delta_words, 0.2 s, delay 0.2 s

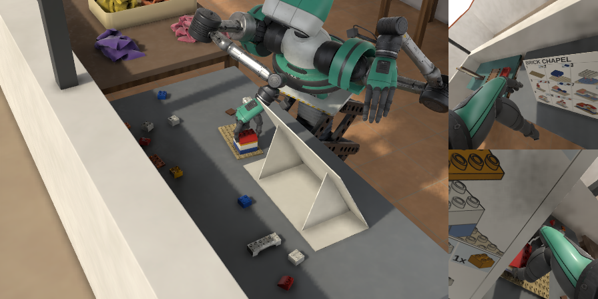R 83 1126 1459, -1 100 -1, -94 -1 -34, 38, tips 14 10 124, 16 82 125, 6 45 63, -11 43 56, -22 42 51. L 411 852 1249, 0 100 0, 31 0 95, 96, tips 15 12 123, 21 -106 124, 4 -106 125, -13 -107 122, -28 -104 102. Base. Camera 1189, 0 63 78, 100 0 0

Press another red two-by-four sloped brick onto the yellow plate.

R down 1 tipaway 0 close 1t500499500i500501500m500500500r500500500l501500500 L left 1 near 1 B500500500
